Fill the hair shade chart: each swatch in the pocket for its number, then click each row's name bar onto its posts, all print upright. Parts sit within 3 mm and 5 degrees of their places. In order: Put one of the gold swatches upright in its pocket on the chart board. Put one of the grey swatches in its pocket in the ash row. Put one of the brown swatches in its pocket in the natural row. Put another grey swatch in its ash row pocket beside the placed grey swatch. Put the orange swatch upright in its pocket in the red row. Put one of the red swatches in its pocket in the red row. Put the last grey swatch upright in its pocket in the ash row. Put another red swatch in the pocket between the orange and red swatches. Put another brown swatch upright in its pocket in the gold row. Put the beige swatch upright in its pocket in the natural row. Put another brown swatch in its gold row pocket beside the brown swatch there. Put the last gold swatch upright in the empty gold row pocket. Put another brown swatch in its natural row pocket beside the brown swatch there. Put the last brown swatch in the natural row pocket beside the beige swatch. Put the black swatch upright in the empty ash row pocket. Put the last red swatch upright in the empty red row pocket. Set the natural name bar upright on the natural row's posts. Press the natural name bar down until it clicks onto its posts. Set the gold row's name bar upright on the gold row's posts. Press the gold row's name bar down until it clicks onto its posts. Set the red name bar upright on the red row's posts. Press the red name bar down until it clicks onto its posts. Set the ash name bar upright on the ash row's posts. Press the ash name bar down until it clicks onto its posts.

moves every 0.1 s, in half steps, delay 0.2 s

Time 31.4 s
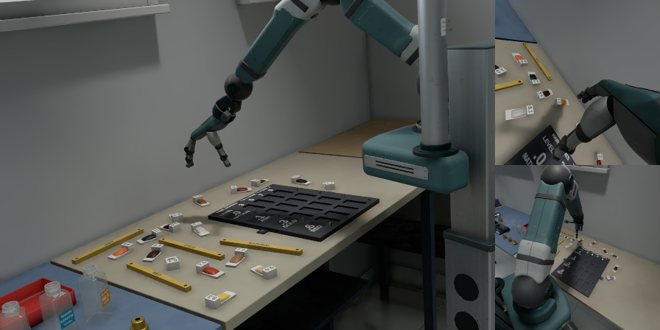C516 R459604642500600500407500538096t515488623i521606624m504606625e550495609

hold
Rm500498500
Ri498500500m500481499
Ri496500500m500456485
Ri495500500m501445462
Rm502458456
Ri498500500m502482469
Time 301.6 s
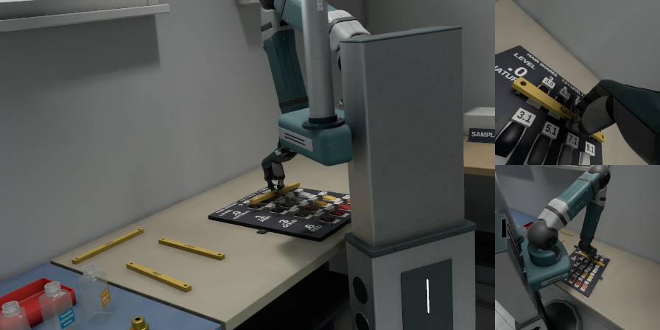C516 R505635664502600504437498578004t515532625i516559626m507544567e518496652

R500506500500500500500
R500506502
R500508502
R500508500
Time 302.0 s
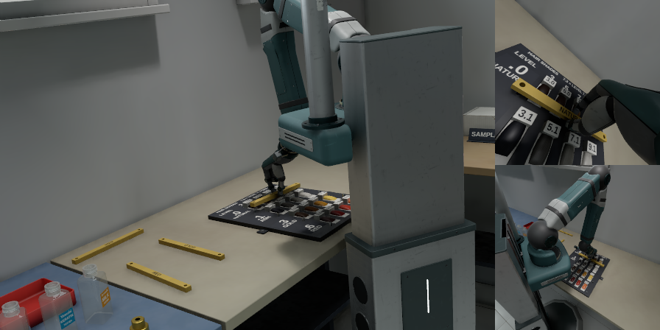C516 R505637664502600504437498578004t515532625i516559626m507544567e518497652

hold
hold
R500500498
hold
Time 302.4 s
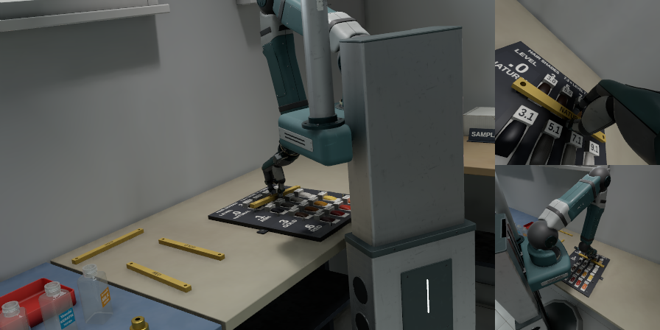C516 R505638664502600504437498578004t515532625i516559626m507544567e517499653

hold
hold
R500500500
R500502500
hold
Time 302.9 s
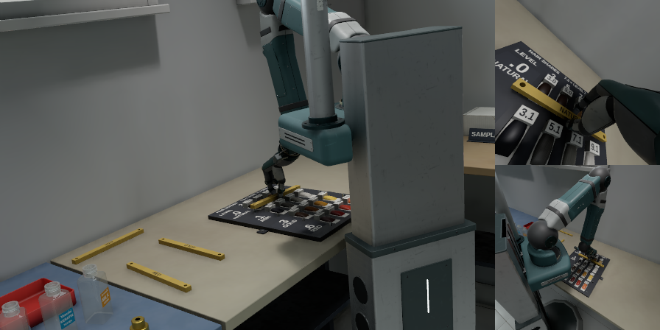C516 R505638664502600504437498578004t515532625i516559626m507544567e517499653

R500502500
R500502500502500500500
R500504500
hold
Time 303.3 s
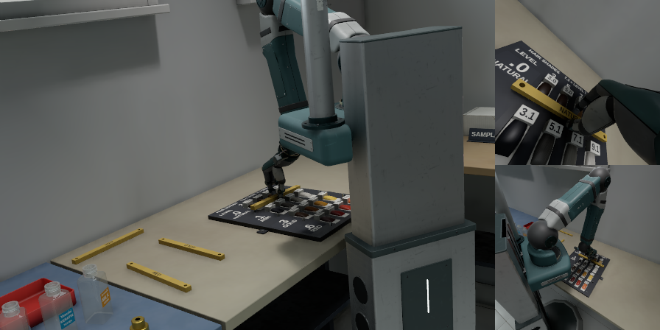C516 R505639664502600504437498578004t515532625i516559626m507544567e517500653

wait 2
Rt500503499i500498499
Rt501500500i500499500
Rt500498500i500502500
Rt500496500i500504500
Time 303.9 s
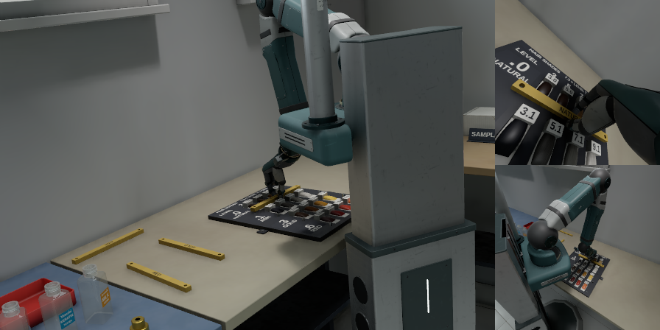C516 R505639664502600504437498578006t515531625i515560626m507544567e517500653

Rt500495500i500505500
Rt500497500m500500501
Rt500499500m500499503
Rt500501500m500499504
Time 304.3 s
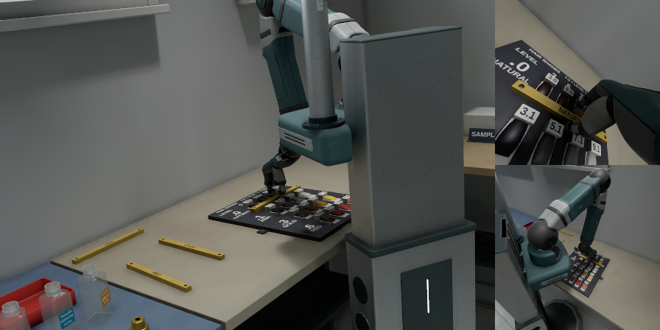C516 R505639664502600504437498578012t515527625i516565626m507544568e517500653

R500496500
R500488500t500501500m500500502
R498484500m500500502
R496484499500500502500
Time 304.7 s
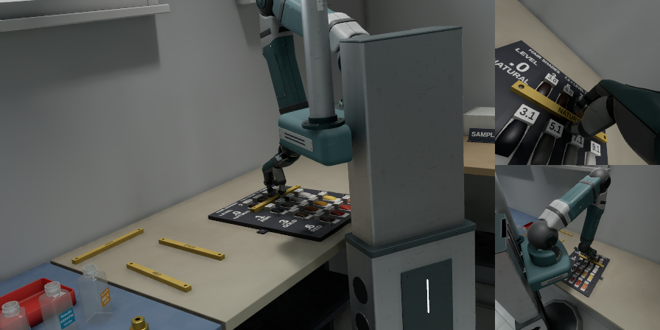C516 R505638664502600504437498578011t515528625i516566626m507543571e517499653

R497488497m499501502
hold
hold
Rt500507500i500493500
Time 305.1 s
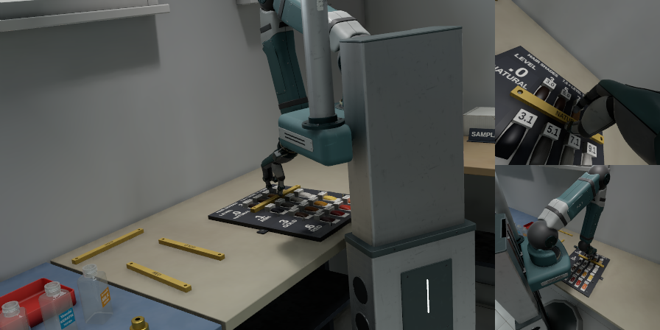C516 R505636664501600504437497578011t515528625i516566626m506543574e518496651

hold
Rt500507499i500492499
Rt500506499i501492499
Rt500505500
Ri501495500
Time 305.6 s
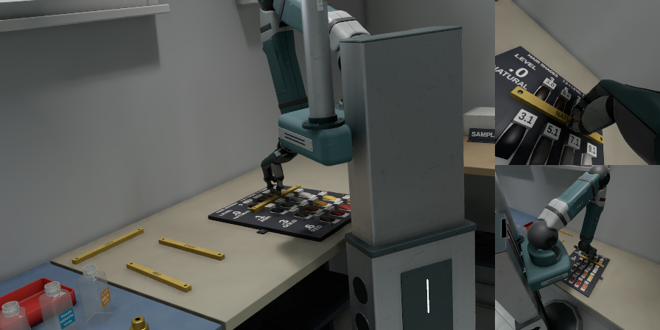C516 R505636664501600504437497578001t515535624i516558626m506543574e518496651

Rt500504500i501496500
Rt500504500i500498500
Rt500506498i500495498
Rt500510497i501490497m501500497
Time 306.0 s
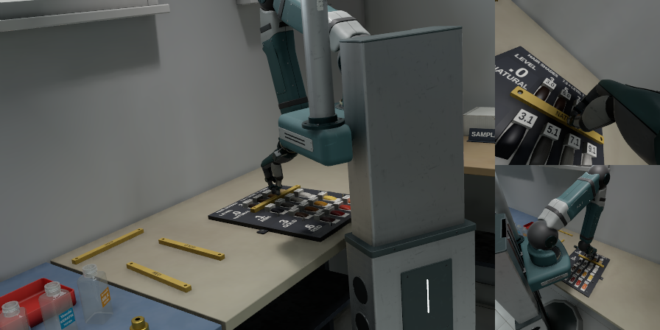C516 R505636664501600504437497578000t515539625i517553626m506543574e518496651

hold
R500502500t501504499i501495499m500500497
R500504500t501504499m500500497
R500508500i501496499m500500497
